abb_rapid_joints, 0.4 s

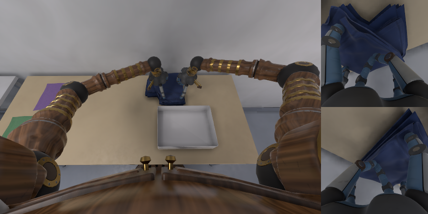R joints 46 76 -113 96 63 -54 -25, 727 -192 895, 25 14 -96, 6 99 16, 0, tips 0 -5 178, 113 3 178, 0 8 178, -115 0 177. L joints 27 58 -93 91 46 -74 -13, 724 -23 911, 28 -14 -95, -14 97 -18, 0, tips 0 5 177, 115 0 177, 0 -7 177, -116 0 177. Torso joints 479. Base. Camera 103 -3 1704, 46 -1 -89, -3 -100 0
T_ROB_R: MoveAbsJ [46.1,75.6,-113.5,95.7,62.8,-54.2,-25.1], vmax, fine, tool0;
T_ROB_R: g_MoveTo 0.0;
T_ROB_R: Set_thumb [0.0,-4.8,177.9];
T_ROB_R: Set_index [112.7,3.0,178.3];
T_ROB_R: Set_middle [0.0,7.6,178.2];
T_ROB_R: Set_ring [-115.0,0.0,176.7];
T_ROB_L: MoveAbsJ [27.0,57.9,-92.6,91.0,46.1,-74.3,-13.4], vmax, fine, tool0;
T_ROB_L: g_MoveTo 0.0;
T_ROB_L: Set_thumb [0.0,5.4,177.3];
T_ROB_L: Set_index [114.7,0.1,177.3];
T_ROB_L: Set_middle [0.0,-7.1,177.2];
T_ROB_L: Set_ring [-115.9,-0.2,176.8];
Set_torso [478.9];
Set_base [0.0,0.0,0.0];

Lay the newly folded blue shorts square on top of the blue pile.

T_ROB_R: MoveAbsJ [46.2,75.5,-113.8,96.1,61.9,-54.0,-24.8], vmax, fine, tool0;
T_ROB_R: Set_thumb [0.0,22.9,157.3];
T_ROB_R: Set_index [115.8,0.3,177.0];
T_ROB_R: Set_middle [0.0,-32.5,144.4];
T_ROB_R: Set_ring [-115.1,0.0,176.6];
T_ROB_L: MoveAbsJ [26.8,60.1,-92.8,90.6,49.8,-74.8,-17.1], vmax, fine, tool0;
T_ROB_L: Set_thumb [0.0,-21.0,157.9];
T_ROB_L: Set_index [115.3,0.3,177.1];
T_ROB_L: Set_middle [0.0,30.3,144.5];
T_ROB_L: Set_ring [-116.6,-0.2,176.5];
Set_base [0.0,-0.1,0.0];
